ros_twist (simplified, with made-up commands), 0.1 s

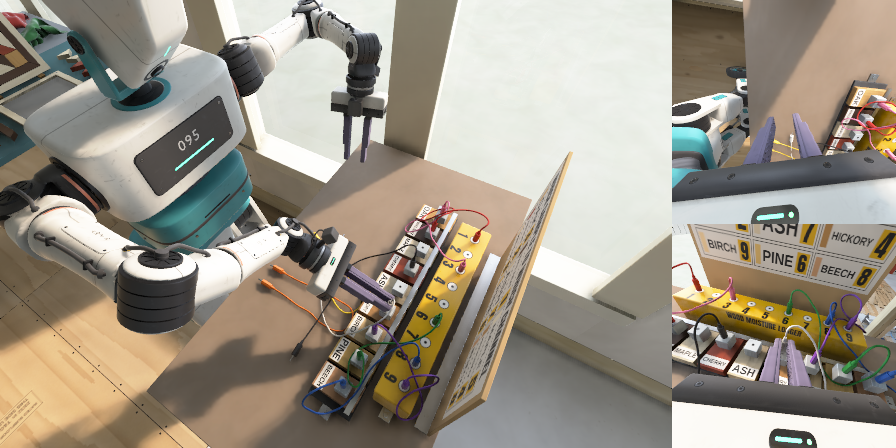R 552 35 82, 84 15 -52, 17 -99 0, 11. L 301 333 150, 7 -25 -97, 97 26 0, 33. Base. Camera 655 -270 788, -35 49 -80, 84 53 -4

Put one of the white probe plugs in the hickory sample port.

right_twist: {linear: {x: 0.004, y: 0.001, z: -0.030}, angular: {x: 0.00, y: 0.10, z: -0.01}}
right_gripper: {position: 0.000}
left_twist: {linear: {x: 0.000, y: 0.000, z: 0.000}, angular: {x: 0.00, y: 0.00, z: 0.00}}
left_gripper: {position: 0.033}
cmd_vel: {linear: {x: 0.000, y: 0.000}, angular: {z: 0.00}}
